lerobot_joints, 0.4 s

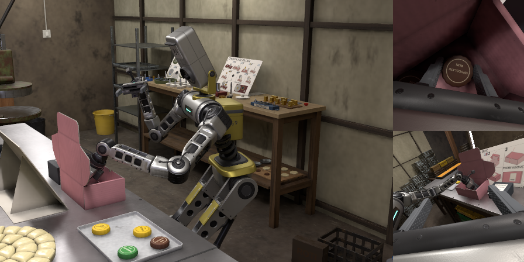R joints 25 36 34 127 -65 88 -6, 338 -231 314, 39 92 -7, 90 -40 -16, 110. L joints 53 35 -44 84 -125 71 3, 611 187 20, 50 -28 -82, -48 -87 0, 57. Torso joints 288. Base. Camera 674 1996 703, -28 -93 -25, -96 29 0
{"right_j1.pos": 25.0, "right_j2.pos": 36.1, "right_j3.pos": 34.0, "right_j4.pos": 127.5, "right_j5.pos": -65.4, "right_j6.pos": 87.6, "right_j7.pos": -5.8, "right_grip.pos": 100, "left_j1.pos": 53.2, "left_j2.pos": 34.5, "left_j3.pos": -44.3, "left_j4.pos": 83.7, "left_j5.pos": -125.0, "left_j6.pos": 71.4, "left_j7.pos": 3.2, "left_grip.pos": 52, "t1.pos": 288.1, "forward.pos": 0.0, "left.pos": 0.0, "turn_left.pos": 0.0}

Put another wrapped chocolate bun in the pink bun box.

{"right_j1.pos": 25.0, "right_j2.pos": 36.1, "right_j3.pos": 34.0, "right_j4.pos": 127.5, "right_j5.pos": -65.4, "right_j6.pos": 87.6, "right_j7.pos": -5.8, "right_grip.pos": 100, "left_j1.pos": 53.3, "left_j2.pos": 34.5, "left_j3.pos": -44.3, "left_j4.pos": 83.7, "left_j5.pos": -125.0, "left_j6.pos": 71.5, "left_j7.pos": 3.2, "left_grip.pos": 63, "t1.pos": 288.1, "forward.pos": 0.0, "left.pos": 0.0, "turn_left.pos": 0.0}
